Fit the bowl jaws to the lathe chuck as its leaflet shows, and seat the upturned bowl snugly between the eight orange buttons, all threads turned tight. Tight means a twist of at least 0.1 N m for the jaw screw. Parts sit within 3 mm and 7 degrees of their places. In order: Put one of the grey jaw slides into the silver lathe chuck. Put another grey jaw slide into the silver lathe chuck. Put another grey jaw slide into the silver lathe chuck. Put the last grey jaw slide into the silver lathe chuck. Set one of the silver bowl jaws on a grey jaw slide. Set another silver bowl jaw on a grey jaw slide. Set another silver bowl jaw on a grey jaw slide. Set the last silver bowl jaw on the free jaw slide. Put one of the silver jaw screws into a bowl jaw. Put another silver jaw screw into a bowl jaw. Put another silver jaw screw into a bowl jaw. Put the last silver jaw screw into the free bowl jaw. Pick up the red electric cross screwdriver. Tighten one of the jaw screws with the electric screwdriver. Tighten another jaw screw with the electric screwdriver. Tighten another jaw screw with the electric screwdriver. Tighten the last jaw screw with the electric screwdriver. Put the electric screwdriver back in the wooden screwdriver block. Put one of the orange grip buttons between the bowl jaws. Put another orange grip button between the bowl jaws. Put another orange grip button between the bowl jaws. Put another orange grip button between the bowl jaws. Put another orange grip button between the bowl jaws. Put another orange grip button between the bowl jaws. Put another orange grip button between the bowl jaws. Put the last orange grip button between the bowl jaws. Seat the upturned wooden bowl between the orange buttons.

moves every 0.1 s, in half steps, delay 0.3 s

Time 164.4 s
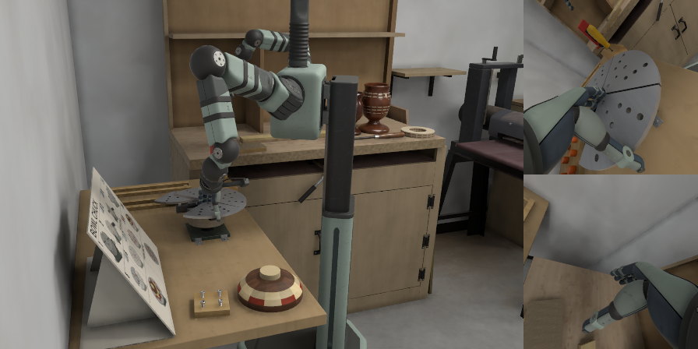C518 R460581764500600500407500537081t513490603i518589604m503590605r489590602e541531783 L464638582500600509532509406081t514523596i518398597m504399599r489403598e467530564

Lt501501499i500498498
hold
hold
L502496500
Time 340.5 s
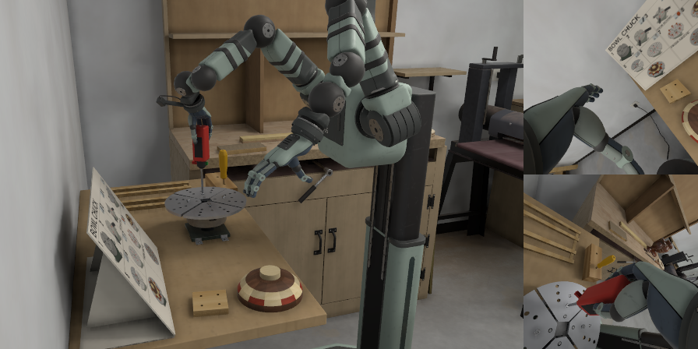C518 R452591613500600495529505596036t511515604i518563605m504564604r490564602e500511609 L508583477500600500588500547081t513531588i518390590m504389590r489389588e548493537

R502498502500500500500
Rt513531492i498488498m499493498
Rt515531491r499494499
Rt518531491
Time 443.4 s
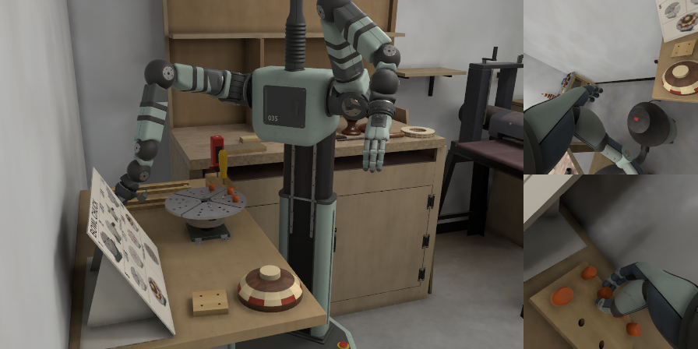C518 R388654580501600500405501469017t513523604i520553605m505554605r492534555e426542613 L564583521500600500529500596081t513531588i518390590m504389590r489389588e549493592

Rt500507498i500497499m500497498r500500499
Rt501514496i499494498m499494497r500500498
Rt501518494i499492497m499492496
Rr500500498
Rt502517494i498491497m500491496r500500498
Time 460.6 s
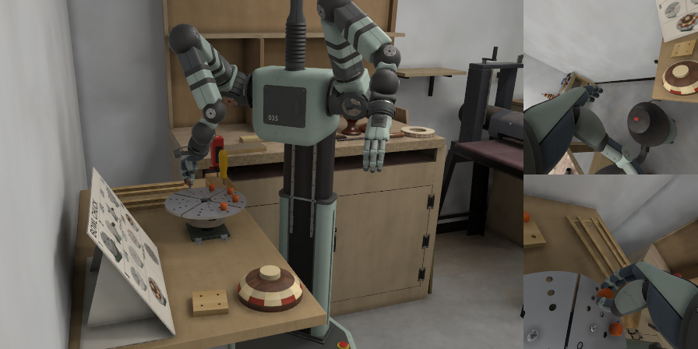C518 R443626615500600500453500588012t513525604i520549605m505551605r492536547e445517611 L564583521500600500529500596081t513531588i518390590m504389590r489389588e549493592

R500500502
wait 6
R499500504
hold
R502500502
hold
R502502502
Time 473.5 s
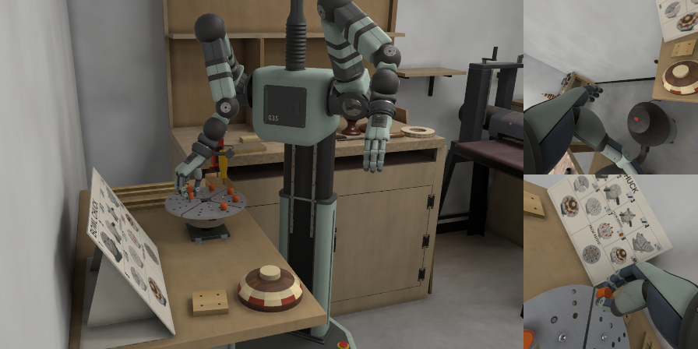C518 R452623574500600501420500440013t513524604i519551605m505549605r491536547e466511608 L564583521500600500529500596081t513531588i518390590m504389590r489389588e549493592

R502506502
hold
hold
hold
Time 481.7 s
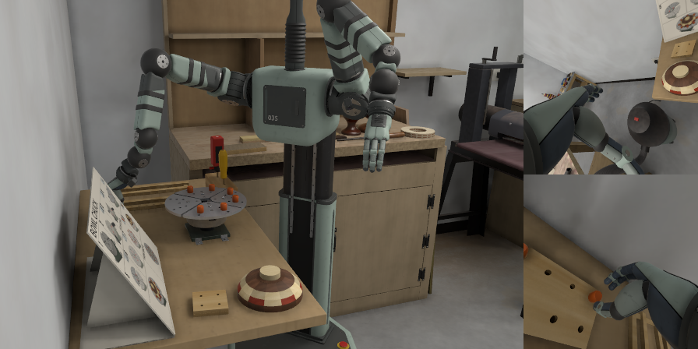C518 R383648601500600500400500502033t513517604i520562606m505562606r492534555e422536620 L564583521500600500529500596081t513531588i518390590m504389590r489389588e549493592

R502514500
R504506501
hold
hold
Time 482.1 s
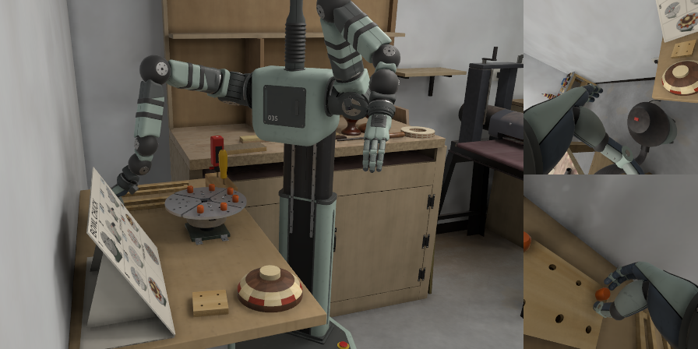C518 R383653601500600500400500502033t513517604i520562606m505562606r492534555e422540619 L563583521500600500529500596081t513531588i518390590m504389590r489389588e549493592

Rt500503500i500496500m500496500
Rt500505500i500494500m500494500
hold
Rt500504500i500494500m500494500
Rt500504500i500494500m500494500
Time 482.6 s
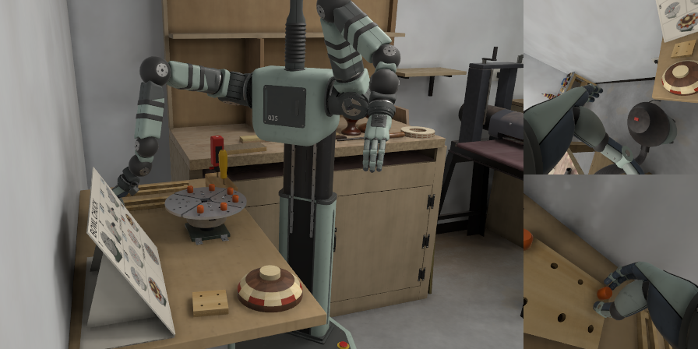C518 R383654601500600500400500502032t513517604i520562606m505561606r492534555e422541618 L564583521500600500529500596081t513531588i518390590m504389590r489389588e549493592

Rt500504500i500494500m500494500
Rt500504500i500494500m500494500
Rt500499500i500494499m500499499
R502500502t500504499i500497499m500497498
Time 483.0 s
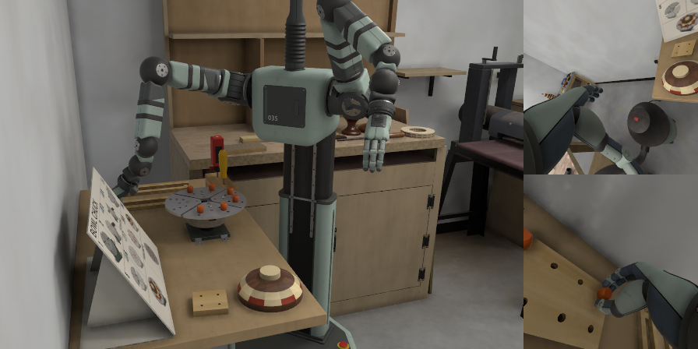C518 R383654601500600500400500502017t513523604i520553606m505553606r492534555e422541618 L563583521500600500529500596081t513531588i518390590m504389590r489389588e549493592

Rt501512497i499496498m500494497r500500498
Rt501515496i499496498
Ri499495498r500500497
Rt501513496i499494498m500493497
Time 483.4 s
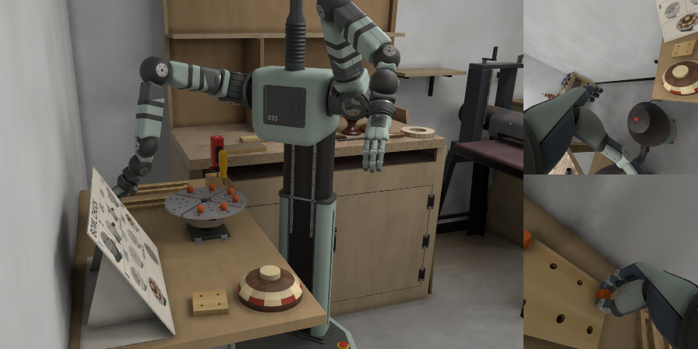C518 R383654601500600500400500502015t513522605i520550606m505551605r492534555e422541618 L563583521500600500529500596081t513531588i518390590m504389590r489389588e549493592

Ri499493498r500500498
Rr500500498
R502498500
Rr500500498
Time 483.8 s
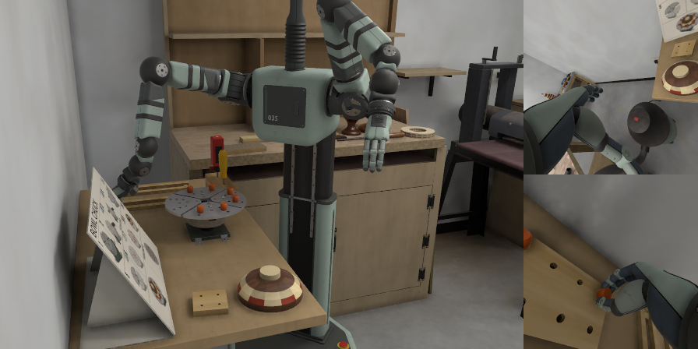C518 R383654601500600500400500502013t513525604i520550605m505551605r492534552e422541619 L564583521500600500529500596081t513531588i518390590m504389590r489389588e549493592

R502496500
R502492500r500500498
R502482502
R502474502
R508466502500502500500r500501499
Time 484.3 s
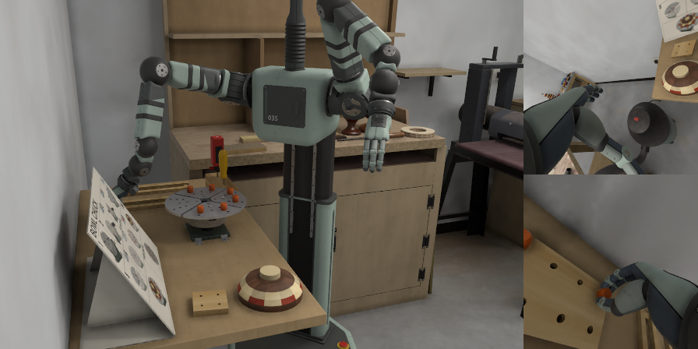C518 R383653601500600500400500502013t513525604i521550605m505551605r492534550e422540619 L563583521500600500529500596081t513531588i518390590m504389590r489389588e549493592

R516458499500508500500
R533454497500514500500
R552452496502520500500r499501499
R570452496502528502500t501514496
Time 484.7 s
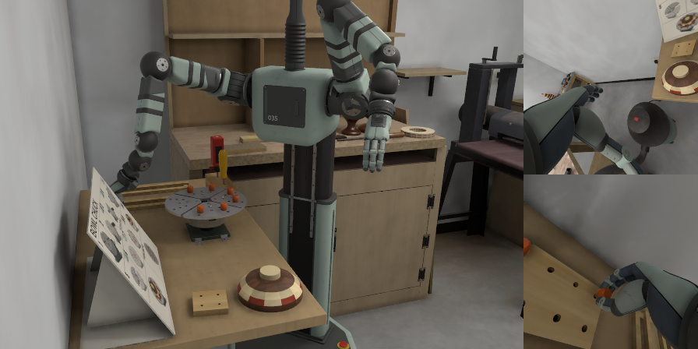C518 R384647601500600500400500504013t513525604i521550605m505551605r492535548e423534620 L563583521500600500529500596081t513531588i518390590m504389590r489389588e549493592

R587454495500534502500t501515495i498492497m500491496
R595454495500538500500t502517494i498491497
R598454498500538500500t502518494m499490496
R598460502502538500500
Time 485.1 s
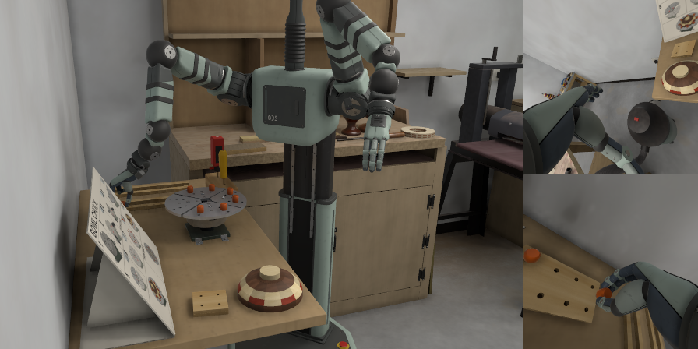C518 R395638600500600500402500519013t513525604i521550605m505551605r491536547e429528617 L563582521500600500529500596081t513531588i518390590m504389590r489389588e549493592

R597466504502538498500
R591474504500534498500
R574484505500528500500
R556496505500522500500
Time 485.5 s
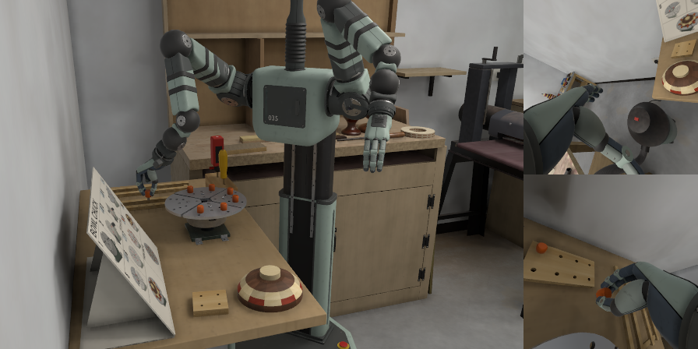C518 R416629599499600500411500546012t513525604i521550605m505550606r491536547e440521612 L564583521500600500529500596081t513531588i518390590m504389590r489389588e549493592

R536504503500514498500t501515495i498492497m500492496
R520508502500506498500t500512497i498494498m500493497
R508508502
R502504502
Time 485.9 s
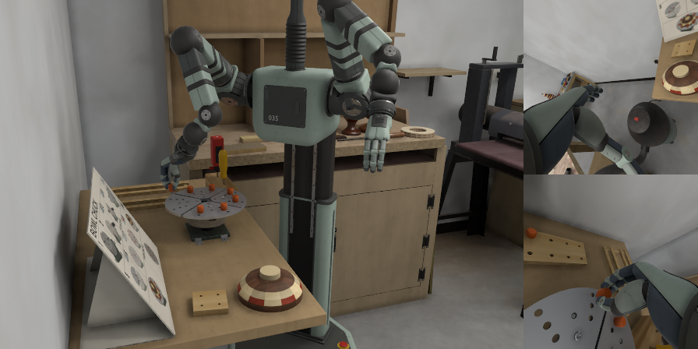C518 R434625599499600500424500565012t513525604i520550605m505550606r491536547e448519608 L564583521500600500529500596081t513531588i518390590m504389590r489389588e549493592

Rt501513496m500494497
R499500504
hold
hold
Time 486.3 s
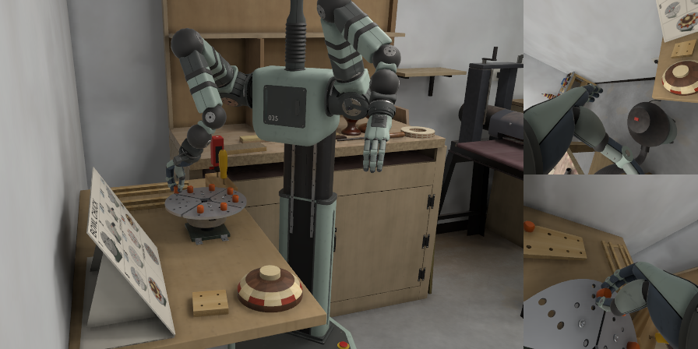C518 R435626599500600500425500566013t513525604i520550605m505550606r491536547e448520608 L564583521500600500529500596081t513531588i518390590m504389590r489389588e549493592

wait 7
R499502504
R497506504t500513496
R497508504
R499510504
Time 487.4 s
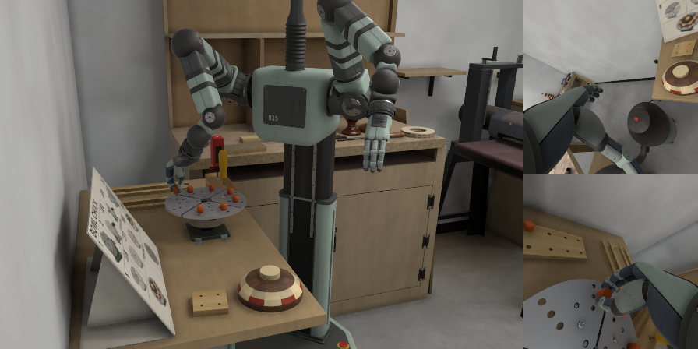C518 R435627599500600500425500566013t513525604i520550606m505550605r491536547e448521608 L564583521500600500529500596081t513531588i518390590m504389590r489389588e549493592

R500510502
R500510502
R502510502
R502510502e493516494
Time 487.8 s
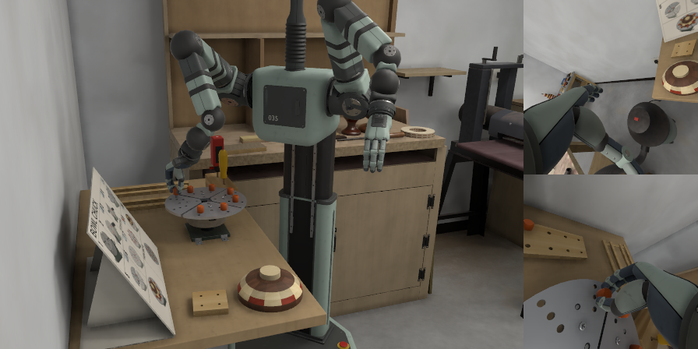C518 R435629600500600500425500566013t513525604i520550606m505550605r491536547e447522607 L564583521500600500529500596081t513531588i518390590m504389590r489389588e549493592

R500498502t500516495i499492497m500492497e500502500
hold
hold
R502500502
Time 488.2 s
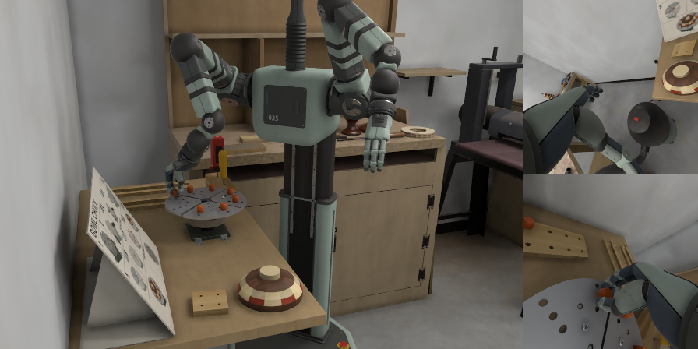C518 R435630600499600500425499566013t513525604i520550605m505550605r491536547e447524606 L564583521500600500529500596081t513531588i518390590m504389590r489389588e549493592

hold
hold
R502496502t501514496i499494498m500493497
R500492502t501513496
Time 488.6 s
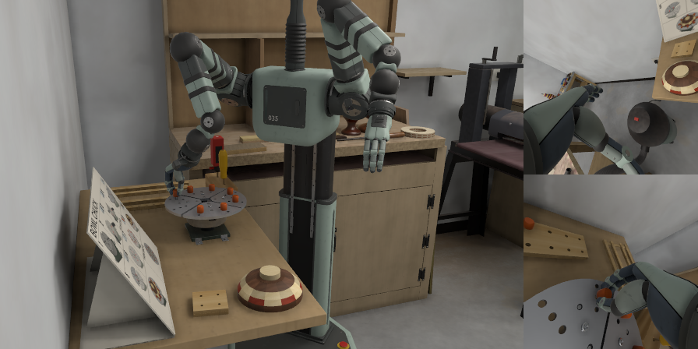C518 R435630600500600500425500566012t512525604i520549605m505550606r491536547e447523606 L564583521500600500529500596081t513531588i518390590m504389590r489389588e549493592

R500490502
R500490502
R502492502
hold
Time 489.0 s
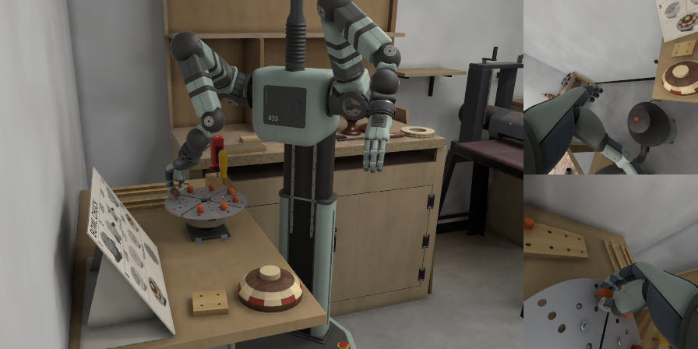C518 R435629600500600500425500566013t512525604i520549605m505551606r491536547e447522607 L564583521500600500529500596081t513531588i518390590m504389590r489389588e549493592

hold
R500500502
hold
hold
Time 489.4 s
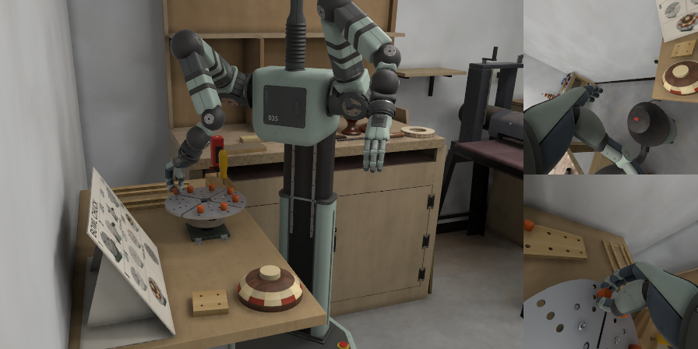C518 R435628600500600500425500566013t512525604i520549605m505551606r491536547e447521607 L564583521500600500529500596081t513531588i518390590m504389590r489389588e549493592

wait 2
R502504502
R502508500
R500508500
R500508502
R502508502
R502508502
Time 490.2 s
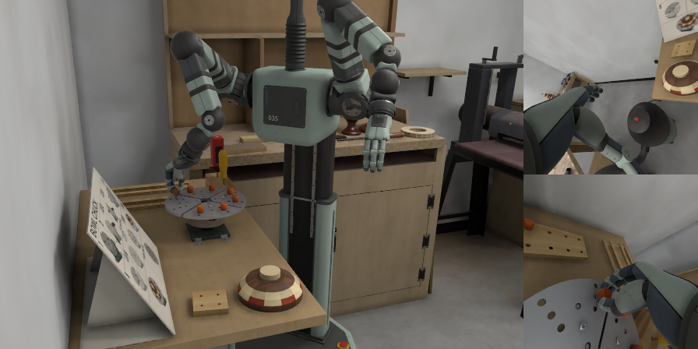C518 R435629600500600500425500566013t512525604i520549605m505551606r491536547e447522607 L564583521500600500529500596081t513531588i518390590m504389590r489389588e549493592

R500508502
R500508502
R502508502
hold
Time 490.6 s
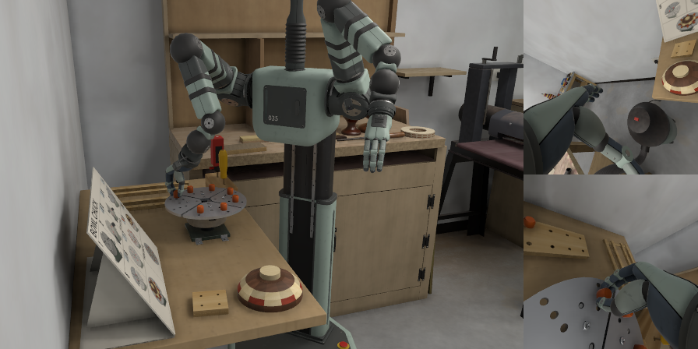C518 R435631600500600500425500566013t512525604i520549605m505551606r491536547e447524606 L564583521500600500529500596081t513531588i518390590m504389590r489389588e549493592

R500502502t502513496i498494498
hold
hold
Rt502515495i499493497
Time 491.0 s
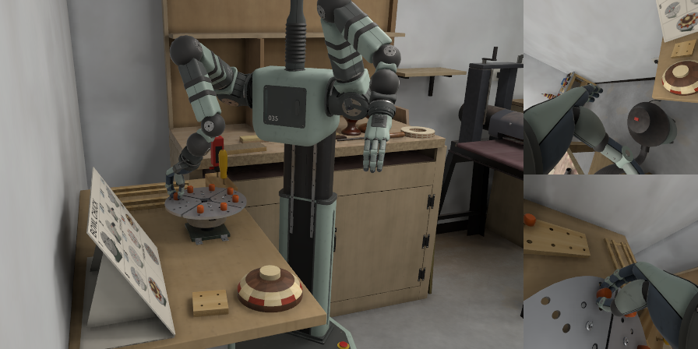C518 R435632600500600500425500566013t512525604i520549605m505551606r491536547e447525605 L564583521500600500529500596081t513531588i518390590m504389590r489389588e549493592

Rt502513496
hold
Ri498493498
hold
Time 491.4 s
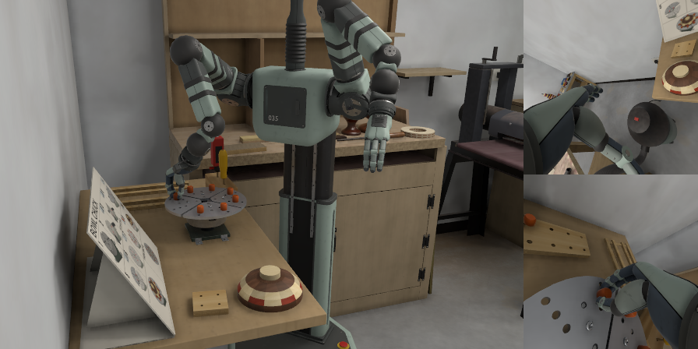C518 R435632600500600500425500566013t513525604i520550605m505551606r491536547e447525605 L564583521500600500529500596081t513531588i518390590m504389590r489389588e549493592

Rt501507498i499497499m500497499
Rt499500500i501500500m500499500
Rt500499500m500501500
Ri500500499
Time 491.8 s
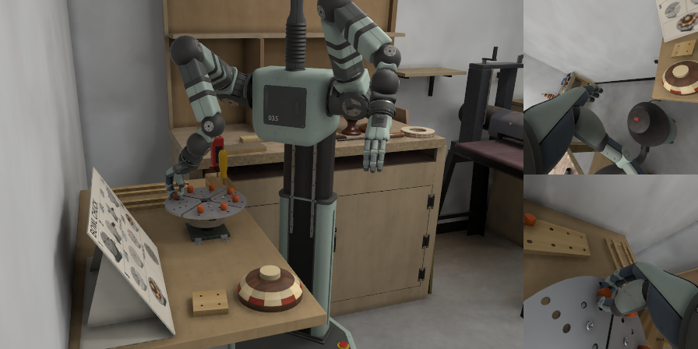C518 R435632600500600500425500566013t513525604i520550605m505551606r491536547e447525605 L564583521500600500529500596081t513531588i518390590m504389590r489389588e549493592

Rt500499500i500501500m500501500
Rt500499500m500501500
Rt500495500i500506500m500506500
Rt500492500i500509500m500511499r500499504
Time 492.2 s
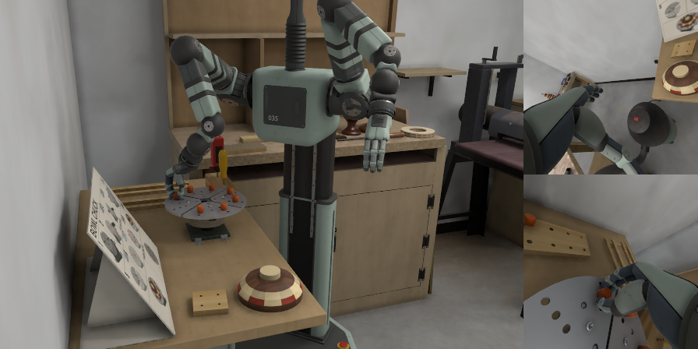C518 R435633600500600500425500566016t513523604i521551605m505552606r491536547e447525605 L564583521500600500529500596081t513531588i518390590m504389590r489389588e549493592

Rt500494500i499508500m500509499r501498505
Rt500498500m500505500r501498506
Rm500501500r500499504
Ri500501500m500499500r500500503
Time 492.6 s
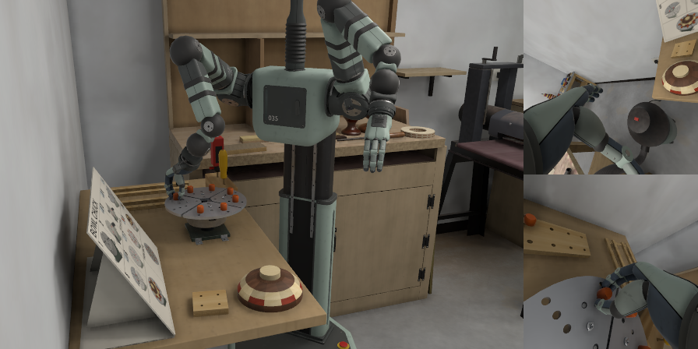C518 R435633599500600500425500566025t513519604i521556605m505557606r491536548e447525605 L564583521500600500529500596081t513531588i518390590m504389590r489389588e549493592

Rm500499500
hold
Rr500500501
hold
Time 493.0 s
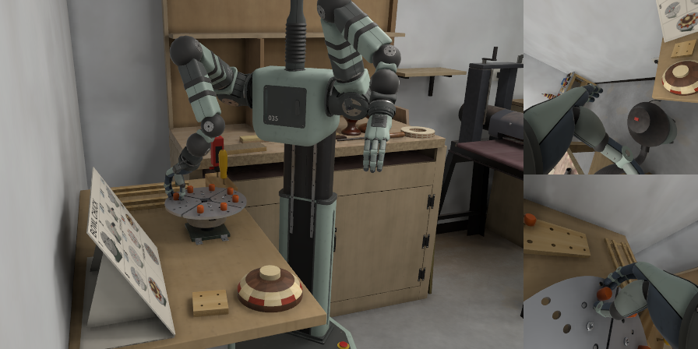C518 R435633600500600500425500566032t513517604i520561606m505562605r492534555e447525605 L564583521500600500529500596081t513531588i518390590m504389590r489389588e549493592

hold
R502494502
R502488502
R500480502
R498472502
R489462496500492498500
R478456487500482498500t499499500i500501500m500501500
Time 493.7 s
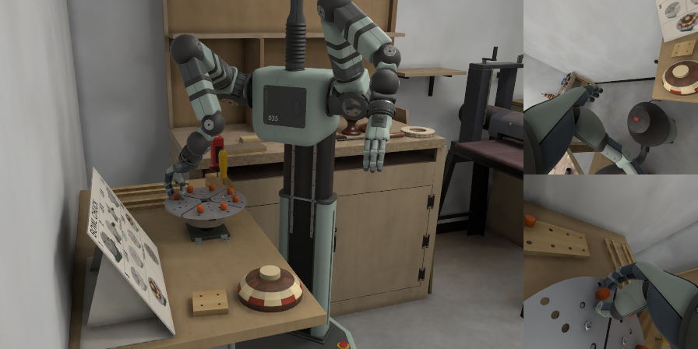C518 R435630599500600500425500566032t513517604i520561606m505561605r492534555e447523606 L564583521500600500529500596081t513531588i518390590m504389590r489389588e549493592

R462454478500470500500
R447452469500460500500
R437450458500448500500
R428448453500440500500
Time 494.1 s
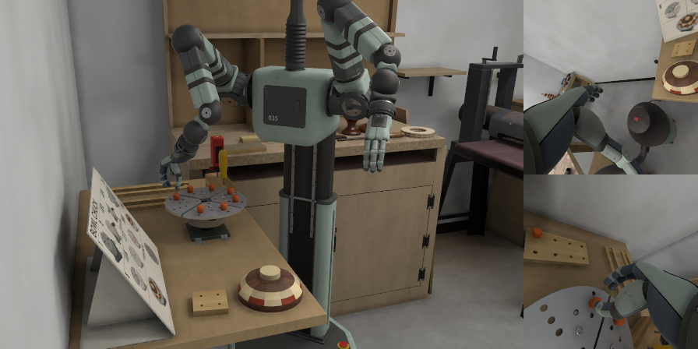C518 R430621596501600500417501556033t513517604i520562606m505562605r492534556e448516611 L564583521500600500529500596081t513531588i518390590m504389590r489389588e549493592

R427448450500438500500
R430448451500436500500
R432448453500436500500
R436448456500436500500
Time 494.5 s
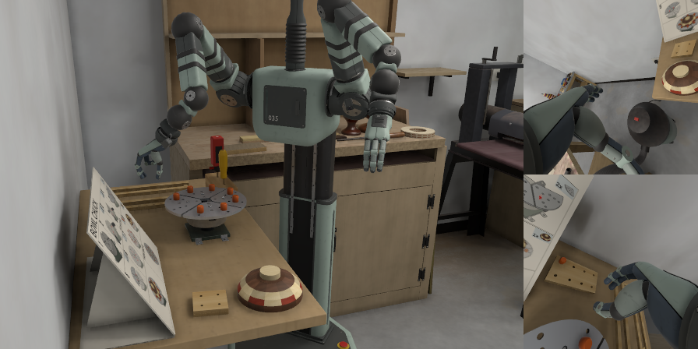C518 R416611587501600501402501521033t512516604i520562606m505562605r492534556e447510618 L564583521500600500529500596081t513531588i518390590m504389590r489389588e549493592

R439452457500438500500
R445462460498442500500
R455486468500450500500
R468514479500462500500
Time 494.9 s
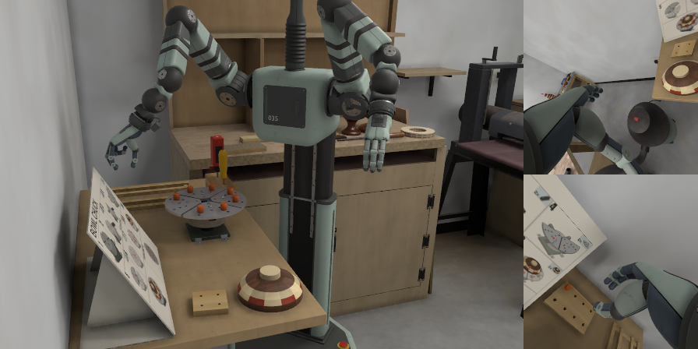C518 R401600576501600501404501473033t512516604i520562606m505562605r492534556e441505630 L564583521500600500529500596081t513531588i518390590m504389590r489389588e549493592

R480552486500474500500
R489580492498486502500
R498600498498494502500
R502610502
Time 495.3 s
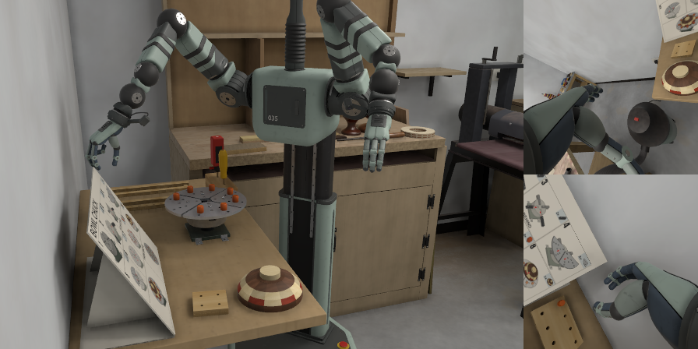C518 R391602569501600501420501440033t512516604i520562606m505562605r492534556e431509635 L564582521500600500529500596081t513531588i518390590m504389590r489389588e549493592

R504612503
R504610503
R504596501e480572467
R504578501
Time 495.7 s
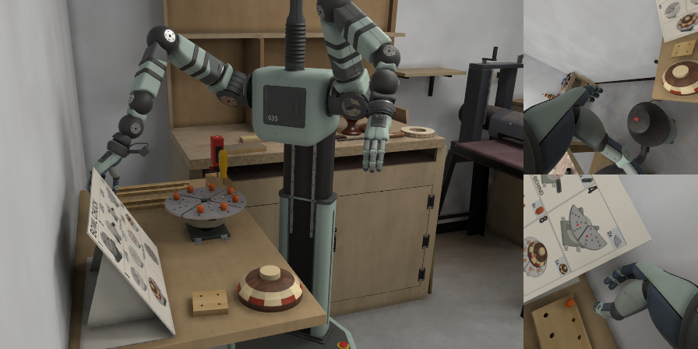C518 R390623569500600501421501438033t512516604i520562606m505562605r492534556e426519629 L563583521500600500529500596081t513531588i518390590m504389590r489389588e549493592

R502552502
R504530503
R504514503500500498500
hold
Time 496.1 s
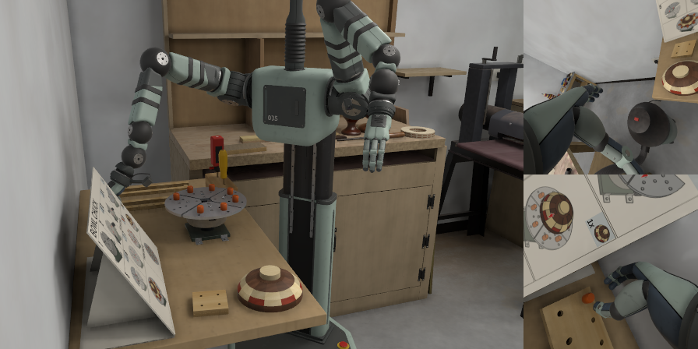C518 R391644569500600501421500438033t512516604i520562606m505562605r492534556e422536621 L563583521500600500529500596081t513531588i518390590m504389590r489389588e549493592

hold
hold
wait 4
R502498500
hold
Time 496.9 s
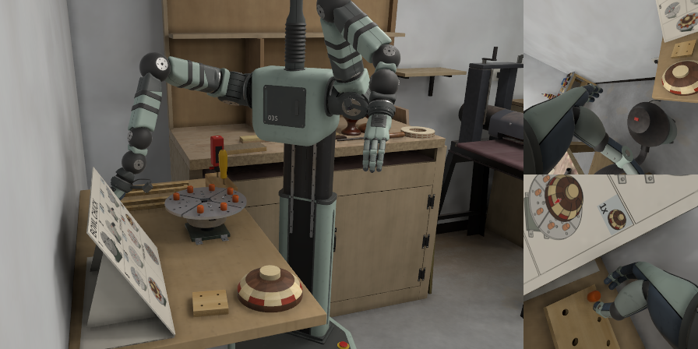C518 R391646569501600501421501438033t512516604i520562606m505562605r492534556e421538620 L564583521500600500529500596081t513531588i518390590m504389590r489389588e549493592

R502498500
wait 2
R502504502498500502500
R502514502
R502524502
R502530500
R504526501
